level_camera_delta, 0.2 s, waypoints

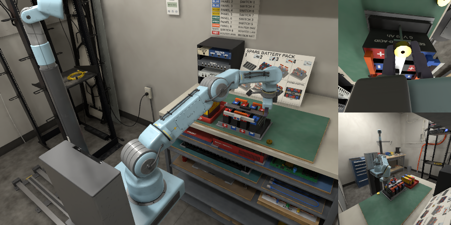R 431 705 1041, 1 100 0, -33 0 -94, 27. Base. Camera 836, -5 54 84, 100 9 0

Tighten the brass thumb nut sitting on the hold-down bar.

R502500497500554500473 B500500500
